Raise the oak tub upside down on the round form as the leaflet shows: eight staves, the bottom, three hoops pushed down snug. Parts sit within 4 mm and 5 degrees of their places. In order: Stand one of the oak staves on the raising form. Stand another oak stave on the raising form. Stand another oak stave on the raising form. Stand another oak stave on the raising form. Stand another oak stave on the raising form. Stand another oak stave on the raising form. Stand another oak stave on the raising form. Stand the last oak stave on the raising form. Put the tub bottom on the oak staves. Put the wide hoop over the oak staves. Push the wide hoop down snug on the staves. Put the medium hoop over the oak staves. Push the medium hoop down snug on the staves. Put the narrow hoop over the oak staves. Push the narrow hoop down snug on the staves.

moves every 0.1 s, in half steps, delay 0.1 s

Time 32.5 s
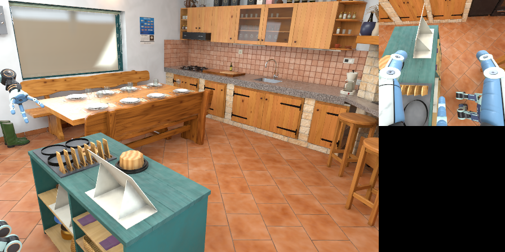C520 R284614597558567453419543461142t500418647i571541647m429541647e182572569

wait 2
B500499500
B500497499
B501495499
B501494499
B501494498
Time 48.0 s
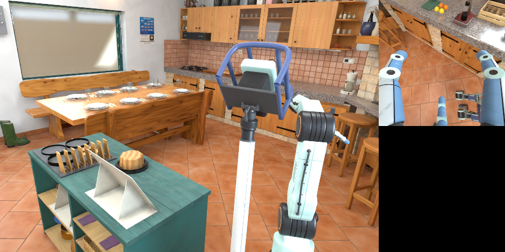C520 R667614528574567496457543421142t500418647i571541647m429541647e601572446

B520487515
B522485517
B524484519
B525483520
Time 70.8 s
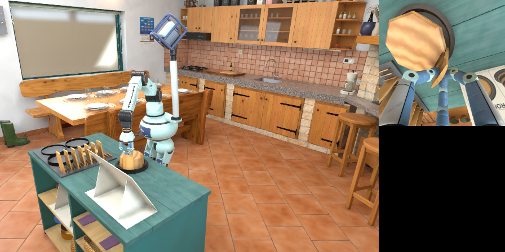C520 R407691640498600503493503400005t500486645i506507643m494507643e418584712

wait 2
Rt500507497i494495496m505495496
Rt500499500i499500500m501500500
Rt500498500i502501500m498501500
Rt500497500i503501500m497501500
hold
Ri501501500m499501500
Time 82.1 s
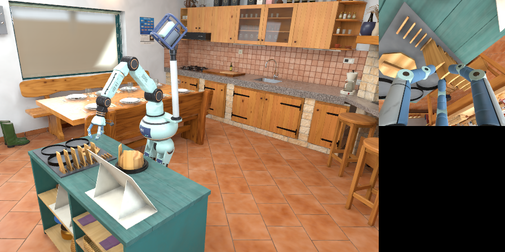C520 R344679670477594474451466420031t500477647i521512647m480512647e396561740

R478510504494532494500
R490506502498516498500
hold
hold
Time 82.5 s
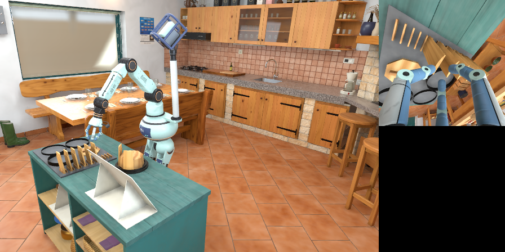C520 R340681670475594475434465433031t500477647i521512647m480512647e393564738

hold
R500510500
R500522500t500506500i495497500m505497500
R500536500t500512500i490494500m511494500
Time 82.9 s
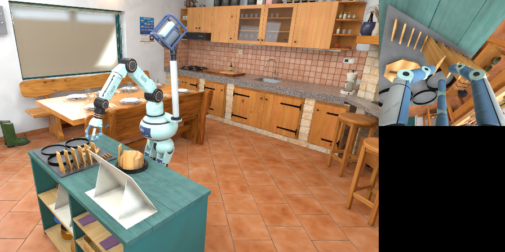C520 R340683670475594475434465433029t500478647i520511647m480511647e392565738

R500546500t500512500i489494500m511494500
R500540498t500503499i496498499m504498499
R502528500t500506497i492495496m507495496
R502516500
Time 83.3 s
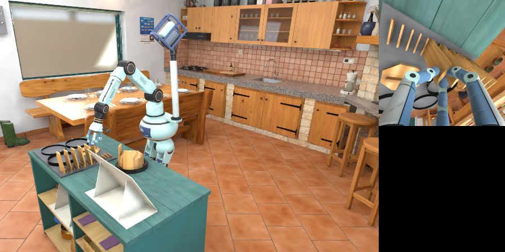C520 R340691670475594475434465433013t500485646i511509646m489509647e390569734

R500508500
Ri496494497
hold
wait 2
R506500506
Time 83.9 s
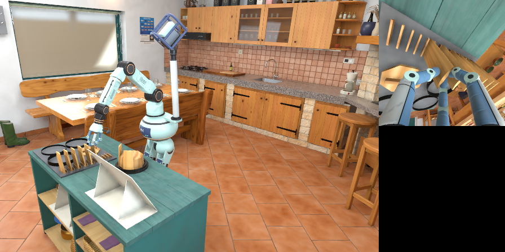C520 R340691670475594475434465433011t500487646i510510646m490510646e390570734

R514496514
R524490524
R534480532498500500500
R538466530498502498500
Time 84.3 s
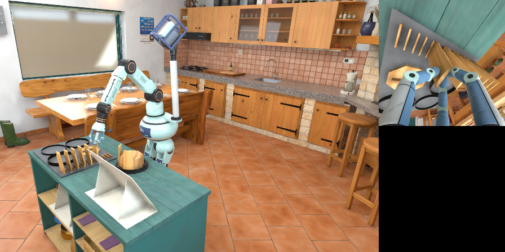C520 R345689675475594475434465433010t500486647i509508645m491508646e393565738

R540452522498506496500t500508497i495495497m505494497
R548438511496512492500t500509496i494494496m506494496
R560426497494516488500t500510495i493494496m507493495
R574420485492522484500
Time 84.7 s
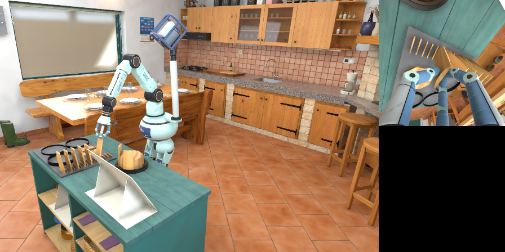C520 R356676678478594473428466440007t500486647i507507644m493507645e402555746

R586420479490526482500t500512494i493493495m507493495
R590426477490528482500
R592430477492528480500t500514493i492492494m509492494
R596432475492528478500i491491494m510491493
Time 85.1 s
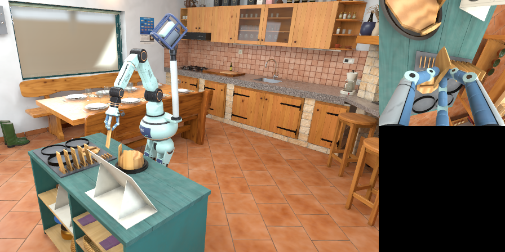C520 R376659673485594470413473459006t500486647i507507644m494506644e413547754

R596440475494526478500t500515492i491491493
R602450473500528480500t500516491i490490492m511490492
R606464471508528480500
R612480467518530480500
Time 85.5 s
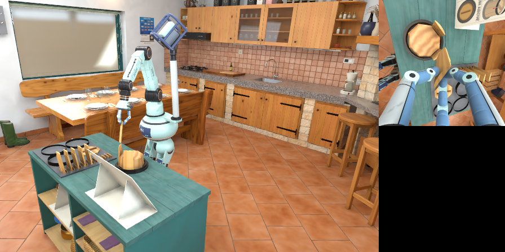C520 R398648668493596473403487479005t500486647i506506644m494506644e420544757

R612492467526530482500
R610500467528528486500
R600500471526526488500
R580500479520520490500
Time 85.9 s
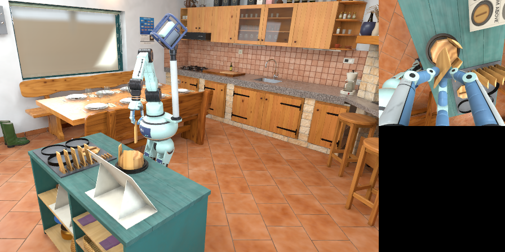C520 R422647661499600493400499500005t500486647i506506644m494506644e425549745

R552500485512514494500
R524500492506508496500
R506500498t500517491i491489493m510489492
hold
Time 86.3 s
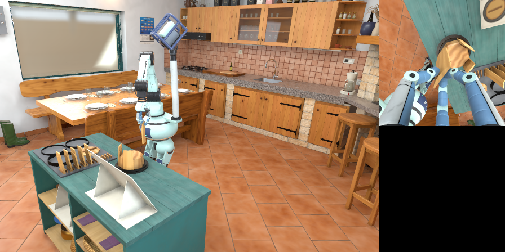C520 R429648660501600499400501506005t500486647i506506644m494506644e427552741

hold
R500518500
R498540500
R496562500
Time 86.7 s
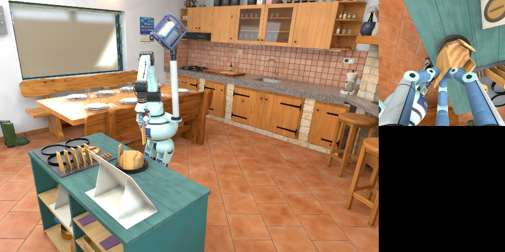C520 R429650660502600499400502506005t500486647i506506644m494506644e427552740

R496576500500498498500
R496584500
R496586500
R496584502
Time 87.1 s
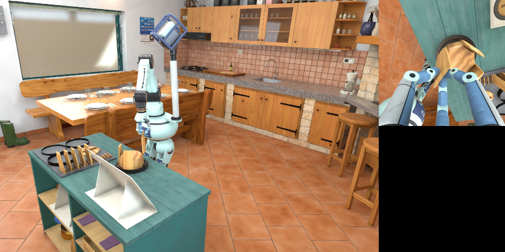C520 R428670660503600499400503505005t500486647i506506644m494506644e427558732

R496582502
R496572500i492488493m509488492
R496558500498498498500
R496542500
